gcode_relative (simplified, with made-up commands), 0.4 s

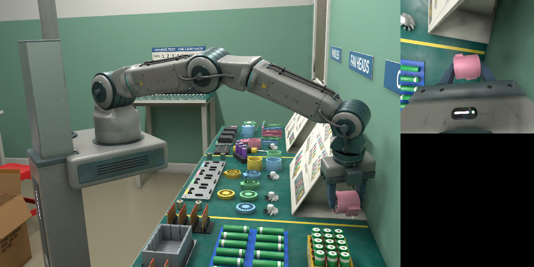R 387 -620 887, 23 16 -96, 85 -52 11, 56. Base. Camera -368 -1159 1285, 52 82 -24, 84 -55 -4

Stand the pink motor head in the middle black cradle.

G91 G1 X-42.0 Y25.3 Z34.1 A-2.5 B2.1 C-0.3 S46.5
